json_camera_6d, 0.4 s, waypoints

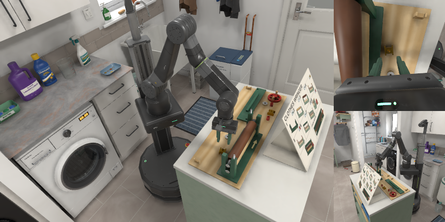R 279 145 1075, 9 82 57, -90 -18 40, 39. Base. Camera 937, -15 -74 -66
{"arm": {"position": [0.279, 0.145, 1.075], "rotation": [-0.431, 0.550, -0.715, -0.897, -0.179, 0.404], "gripper": 0.039}, "base": [0.000, 0.000, 0.000]}

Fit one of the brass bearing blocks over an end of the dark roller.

{"arm": {"position": [0.285, 0.180, 1.105], "rotation": [-0.432, 0.557, -0.709, -0.896, -0.175, 0.408], "gripper": 0.039}, "base": [0.000, 0.000, 0.000]}
